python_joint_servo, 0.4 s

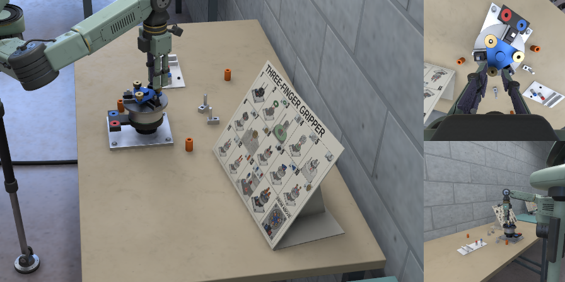R joints 63 107 -71 106 -68 103 6, 666 -50 176, 0 0 -100, -67 74 0, 29. Torso joints 618. Base. Camera 923 -1683 1139, -5 81 -58, 100 8 3
arm.servo_j([1.098, 1.862, -1.242, 1.851, -1.188, 1.793, 0.107])
arm.gripper.move(0.029)
torso.move(0.618)
base.move(0.000, 0.000, 0.000)

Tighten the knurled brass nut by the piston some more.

arm.servo_j([1.096, 1.840, -1.255, 1.862, -1.215, 1.786, -0.827])
torso.move(0.619)
